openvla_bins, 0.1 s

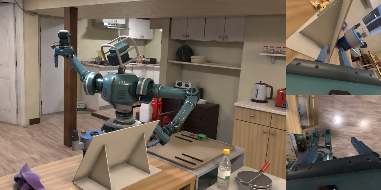R -531 -192 1928, -5 98 18, -92 -12 38, 110. L 21 262 1564, -79 38 -48, -60 -64 49, 36. Base. Camera 652, 5 -98 -18

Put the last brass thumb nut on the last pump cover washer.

128 128 128 128 128 128 255 136 125 134 128 128 127 83 128 128 128
